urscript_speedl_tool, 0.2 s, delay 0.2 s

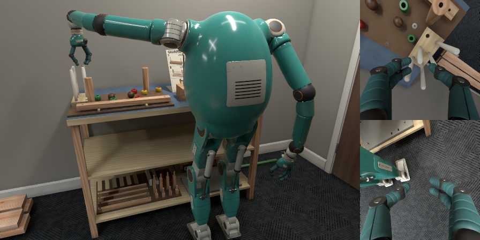R 541 824 1184, -22 94 25, 98 21 6, 39, tips 0 -29 145, 12 28 147, -12 28 147. L -557 201 1408, 0 100 0, -67 0 -74, 35, tips 0 26 145, 12 -25 146, -12 -25 146. Base. Camera 1237, 0 37 93, 100 1 0

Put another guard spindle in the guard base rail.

speedl(in_tool([0.000, 0.000, 0.000, 0.00, 0.00, 0.00]), a=5) # right
rq_move(175) # right
set_thumb([0.000, 0.000, 0.000]) # right
set_index([0.000, 0.000, 0.000]) # right
set_middle([0.000, 0.000, 0.000]) # right
speedl(in_tool([0.004, 0.008, 0.080, -0.02, -0.04, 0.00]), a=5) # left
rq_move(185) # left
set_thumb([0.000, 0.000, 0.000]) # left
set_index([0.000, 0.000, 0.000]) # left
set_middle([0.000, 0.000, 0.000]) # left
set_base([0.000, 0.000, 0.00])
